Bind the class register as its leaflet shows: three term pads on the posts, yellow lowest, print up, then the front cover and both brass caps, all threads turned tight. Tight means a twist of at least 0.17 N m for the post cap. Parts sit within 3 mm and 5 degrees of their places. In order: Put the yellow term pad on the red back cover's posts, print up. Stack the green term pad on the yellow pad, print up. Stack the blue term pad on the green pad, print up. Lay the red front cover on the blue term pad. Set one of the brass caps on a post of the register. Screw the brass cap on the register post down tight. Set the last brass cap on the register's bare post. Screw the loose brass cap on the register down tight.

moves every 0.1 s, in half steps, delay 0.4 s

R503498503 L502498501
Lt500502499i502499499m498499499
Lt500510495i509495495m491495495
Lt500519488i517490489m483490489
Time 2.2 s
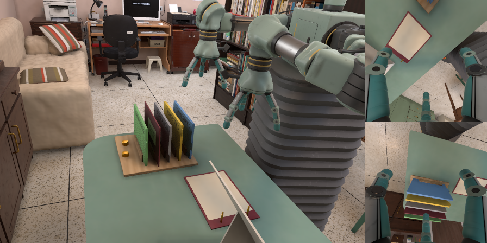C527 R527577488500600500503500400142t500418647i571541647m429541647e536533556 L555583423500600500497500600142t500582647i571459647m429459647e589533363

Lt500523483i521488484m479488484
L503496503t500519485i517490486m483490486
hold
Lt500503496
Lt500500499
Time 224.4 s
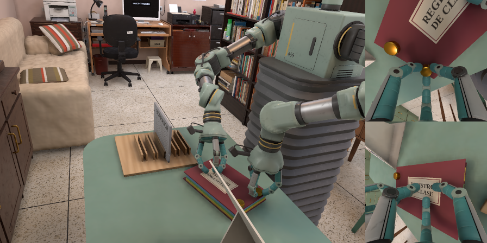C527 R535627421504574433495567574030t500477646i520511647m481511647e535574530 L565629400500600500492500600019t500517645i514491646m483491646e614532367

L501500502499652498500e496502501
L500500500499646498500
L500500500499608498500
L500500500500566500500
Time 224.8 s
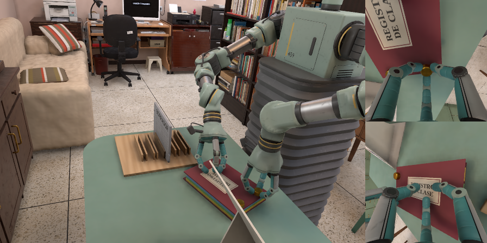C527 R535628421504574433495567574030t500477646i520511647m481511647e535574530 L565629400500600500566500575019t500518645i515492646m484492646e614532367

Lt499490496m509506496
hold
Ri506507503
hold
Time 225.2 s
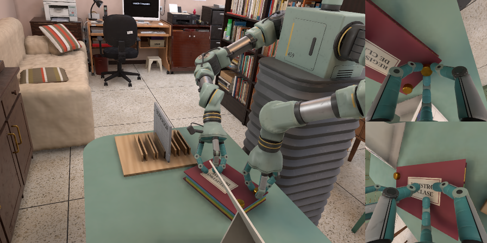C527 R535628421504574433495567574030t500477646i521512646m480512646e535574530 L565629400500600500598500521019t500519645i515493646m484492645e613531367

Lt499493497i495503498m507505497
Rm490509503 Lt500497499i498501499m502502499
Lt500501500i501500500m499500500
Lt500502500i502499500m498499500
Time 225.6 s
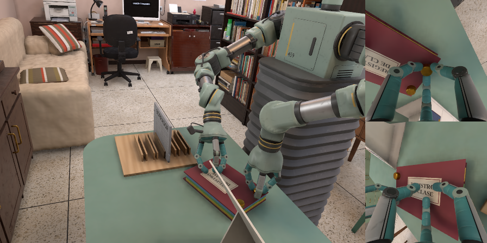C527 R534628421504574433495567574031t500477646i521512647m480512646e535574530 L565629400500600500599500516021t500520646i516492646m484492646e613531367

Ri506508503 L502500501t500503500i503498500m497498500
hold
Ri505508503 Lt500502500
Lt500500499
L501496502500496500500t500499500i502499500
Rm491508504 L501494502500484500500t500499500
L502490501500464500500m499499500
Ri506507503 L502490501500426500500t500501500i502498500m498498500
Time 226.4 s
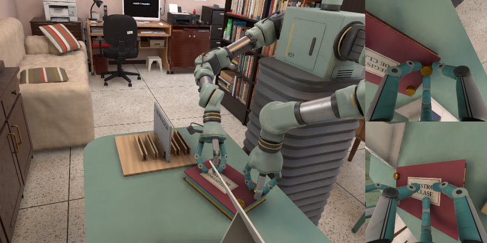C527 R534627421504574433495567574031t500477646i520512647m479512646e535573530 L565629400500600500599500516027t500523646i518491646m481490646e613531367

L502492501500390500500t500502501i502498501
Ri505507502 L501496502500362500500m499498501
L501496502500350500500t500502501m499499501
L501498502500344500500
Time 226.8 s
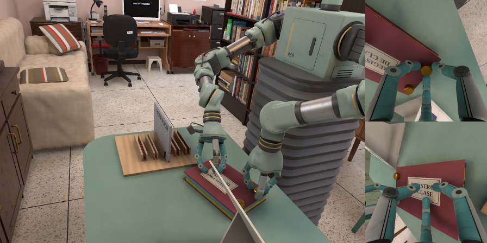C527 R534627421504574433495567574031t500477646i520512647m480512647e535573530 L565628400500600500595500532029t500522646i520490646m480489646e614532367

Rm491508503 L500498500498342501500
L501498502498342501500
L501498502498342501500
L502498501500342500500e510524499
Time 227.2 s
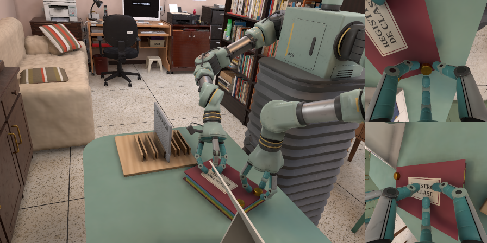C527 R534627421504574433495567574030t500477646i520512647m480512647e535573530 L565628400500600500548500588033t500524647i521488647m478488647e617536366

Rm492509503 L502498501500342500500
L501498502500340500500
L501496502498340501500
L501498502498342501500
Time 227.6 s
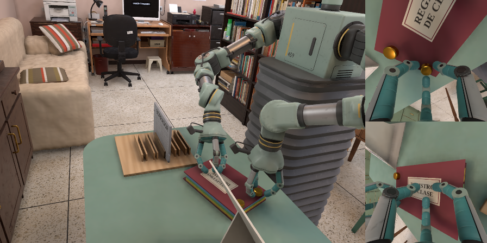C527 R534627421504574433495567574030t500477646i520511647m480511647e535573530 L565628400500600500467500595033t500524647i521488647m478488647e619540365

Ri504507502 L501498502498342501500
L501498502500342500500
L501498502500342500500
L500498500500342500500
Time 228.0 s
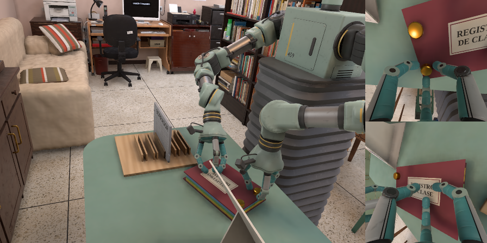C527 R534627421504574433495567574030t500477646i520512647m480512647e535573530 L565628400500600500408500539033t500524647i521488647m478488647e621544365

L501498502498342501500
L501496502498342501500e507524504
L501496502498342501500
L501496502498342501500
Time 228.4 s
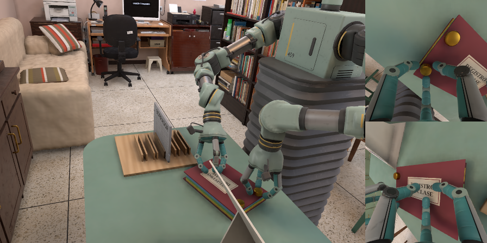C527 R534627421504574433495567574030t500477646i520512647m480512647e535573530 L565628400500600500409500458033t500524647i521488647m478488647e623549366

L502498501500340500500
L501500502500340500500
Ri503507501 L501498502501342502500
L501498502498342501500
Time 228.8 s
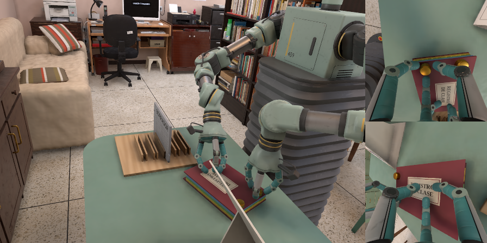C527 R534627421504574433495567574030t500477646i520512647m480512647e535573530 L565628400500600500471500404033t500524647i521488647m478488647e625553366

L501498502498348501500
Rm493509503 L501498502500372500500e502524508
L501500502500404500500
L501500502500442500500
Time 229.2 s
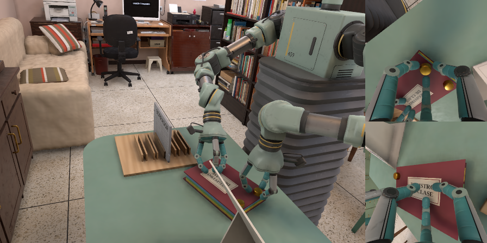C527 R534628421504574433495567574031t500477646i521512647m480511647e535573530 L565628400500600500552500414033t500524647i521488647m478488647e626558367

L501500502500470500500
hold
Ri502507502
hold
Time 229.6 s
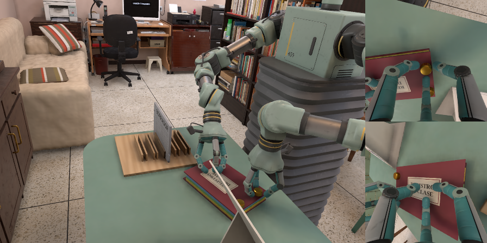C527 R534628421504574433495567574031t500477646i521512646m480511647e535573530 L565628400500600500590500457033t500524647i521488647m478488647e627561368

hold
Lt500496500i496502500m504502500
Ri502506502 Lt500489500i490505500m510506500
Lt500497499i495502498m505503498
Ri501506502 Lt500498500i497501500m503501500
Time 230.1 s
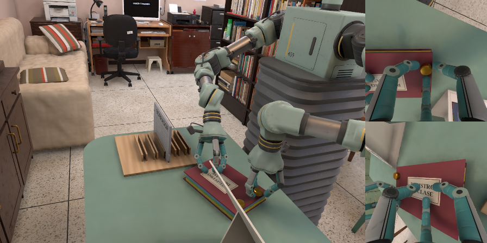C527 R534628421504574433495567574031t500477646i521512647m480511647e535573530 L565629400500600500593500462033t500524647i521488647m478488647e627562368

Lt500497499i497502499m503501499
Lt500492498i492505497m508504497
Lt500489496i487508494m512507494
Lt500489495i485508492m513508493
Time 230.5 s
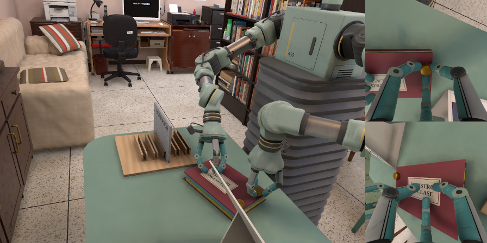C527 R534627421504574433495567574030t500477646i520512647m479511647e535573530 L565629400500600500593500462022t500519647i517490647m484491647e627562368

L501496502500508500500t500492497i490506495m509505496
L501496502500544500500
Rm494509502 L501496502500590500500
L501496502500626500500
L501496502500644500500
L501496502500650500500
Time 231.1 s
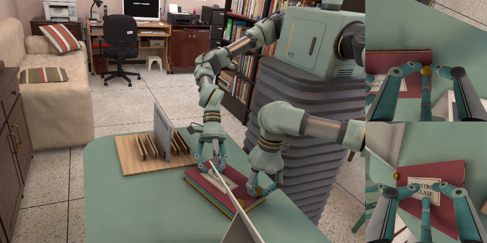C527 R534627421504574433495567574030t500477646i520512647m479511647e535573530 L565629400500600500590500457020t500518647i516490647m485491646e627561368

L501496502500654500500t500491496i489507494m511506495
Rm495509502 L501496502500654500500i488508494m512507494
L502496501500654500500t500489495i487509493m513507493
Rm496509502 L502496501500654500500
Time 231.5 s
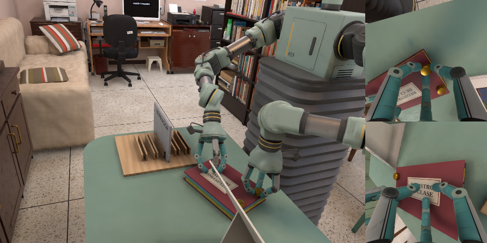C527 R534627421504574433495567574031t500477646i520512647m479512647e535573530 L565629400500600500543499409020t500518647i515490647m485491647e626557367

Rm496509503 L502496499500656500500e488464493
L500496500500656500500t500490495i488510493
Rm497509503 L500496500500656500500
Ri502506501 L500496500500654500500
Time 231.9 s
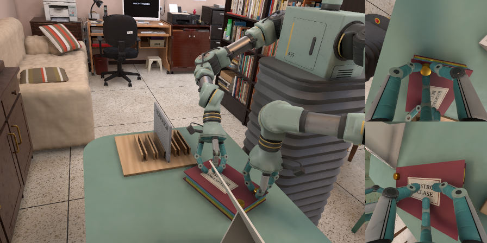C527 R534627421504574433495567574031t500477646i520512647m479512646e535573530 L565629400500600500463500407019t500517647i515490647m485491647e625553366

L500496500499654498500
Ri502506501 L500496500500654500500
L500496500500654500500
L500496500500654500500
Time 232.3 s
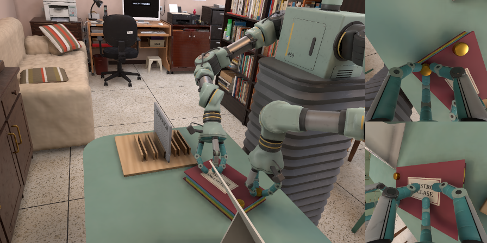C527 R534627421504574433495567574030t500477646i520512647m480511647e535574530 L565629400500600500407500464019t500517646i515490647m485491647e623548365

L501496502500656500500
L501496502500656500500e482468501
Ri501506501 L501496502500656500500
L501496502500656500500
